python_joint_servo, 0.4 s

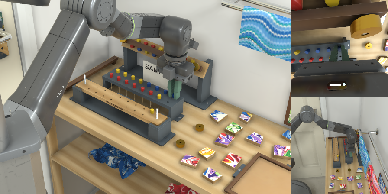R joints 59 62 50 0 68 6, 352 -613 71, 0 0 -100, -90 -43 0, 11. Torso joints 394. Camera -747 37 944, 73 -37 -57, -44 -90 1
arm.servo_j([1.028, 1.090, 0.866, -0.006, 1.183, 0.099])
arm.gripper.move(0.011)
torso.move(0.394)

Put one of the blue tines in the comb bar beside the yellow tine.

arm.servo_j([1.029, 1.067, 0.855, -0.005, 1.217, 0.098])
arm.gripper.move(0.000)
